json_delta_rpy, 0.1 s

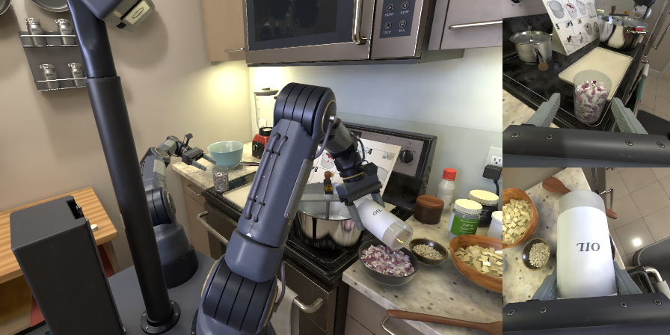R 506 -220 155, 0 -48 -88, -93 31 -17, 70. L 481 573 119, 40 -83 -40, -90 -43 0, 80. Base. Camera -145 -499 585, 59 71 -37, 75 -65 -5

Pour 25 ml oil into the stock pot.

{"right": {"grip": 0.55}}
